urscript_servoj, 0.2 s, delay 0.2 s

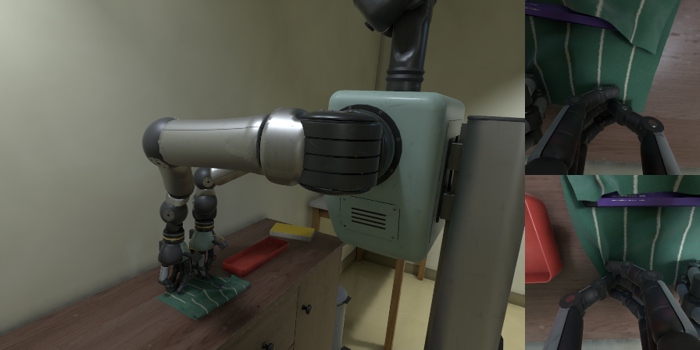R joints 83 5 -115 58 -65 8 52, 605 -58 817, -1 1 -100, -6 100 1, 0, tips 0 -5 142, 23 1 143, 0 11 146, -23 0 143. L joints 89 4 -127 63 -55 14 68, 607 64 817, 1 0 -100, -6 100 -1, 0, tips 0 2 141, 23 1 143, 0 -10 146, -23 1 143. Torso joints 783. Base. Camera -110 682 1359, 55 -81 -21, -82 -57 5
servoj([1.4510, 0.0864, -1.9987, 1.0057, -1.1337, 0.1337, 0.9150]) # right
rq_move(255) # right
set_thumb([0.000, -0.005, 0.142]) # right
set_index([0.023, 0.001, 0.143]) # right
set_middle([0.000, 0.011, 0.146]) # right
set_ring([-0.023, 0.000, 0.143]) # right
servoj([1.5514, 0.0709, -2.2123, 1.1035, -0.9633, 0.2455, 1.1794]) # left
rq_move(255) # left
set_thumb([0.000, 0.002, 0.141]) # left
set_index([0.023, 0.001, 0.143]) # left
set_middle([0.000, -0.010, 0.146]) # left
set_ring([-0.023, 0.001, 0.143]) # left
set_torso([0.783])
set_base([0.000, 0.000, 0.0000])

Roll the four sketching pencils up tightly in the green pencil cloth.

servoj([1.4688, 0.1067, -1.9823, 1.0560, -1.1523, 0.1217, 0.9349]) # right
set_thumb([0.000, 0.006, 0.136]) # right
set_middle([0.000, 0.000, 0.142]) # right
servoj([1.5732, 0.0888, -2.1980, 1.1497, -0.9811, 0.2345, 1.1937]) # left
set_thumb([0.000, -0.008, 0.136]) # left
set_index([0.023, 0.001, 0.142]) # left
set_middle([0.000, 0.003, 0.142]) # left
set_ring([-0.023, 0.002, 0.143]) # left
set_base([0.000, 0.000, -0.0004])
